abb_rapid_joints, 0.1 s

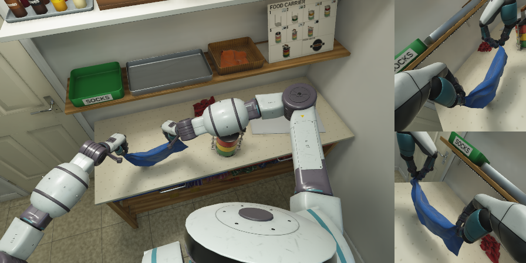R joints 114 26 -111 109 49 -55 76, 693 83 1050, 9 1 -100, 91 42 8, 0, tips 23 51 151, 30 70 154, 6 71 154. L joints 88 72 -79 112 67 -47 20, 688 332 1050, 10 0 -100, -90 43 -9, 0, tips 21 -49 155, 30 -66 156, 5 -62 155. Torso joints 530. Base. Camera 19 110 2036, 56 -14 -81, -27 -96 -2
T_ROB_R: MoveAbsJ [114.2,26.4,-110.7,109.0,48.9,-55.3,75.9], vmax, fine, tool0;
T_ROB_R: g_MoveTo 0.0;
T_ROB_R: Set_thumb [22.8,51.4,151.1];
T_ROB_R: Set_index [29.7,70.2,153.8];
T_ROB_R: Set_middle [5.6,71.2,153.6];
T_ROB_L: MoveAbsJ [87.8,71.8,-79.4,111.8,67.3,-46.7,20.0], vmax, fine, tool0;
T_ROB_L: g_MoveTo 0.0;
T_ROB_L: Set_thumb [21.1,-49.1,154.6];
T_ROB_L: Set_index [29.9,-65.7,155.6];
T_ROB_L: Set_middle [5.5,-61.8,155.0];
Set_torso [530.5];
Set_base [0.0,0.0,0.0];

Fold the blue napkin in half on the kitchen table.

T_ROB_R: MoveAbsJ [116.0,27.5,-109.7,114.1,50.3,-59.1,77.4], vmax, fine, tool0;
T_ROB_R: Set_thumb [24.7,70.4,143.1];
T_ROB_R: Set_index [29.1,55.9,148.2];
T_ROB_R: Set_middle [6.1,64.6,150.6];
T_ROB_L: MoveAbsJ [88.4,74.6,-78.4,116.2,68.2,-49.0,21.2], vmax, fine, tool0;
T_ROB_L: Set_thumb [24.4,-81.1,142.0];
T_ROB_L: Set_index [28.8,-45.5,146.6];
T_ROB_L: Set_middle [6.6,-52.4,150.2];
Set_base [0.1,-0.2,0.0];
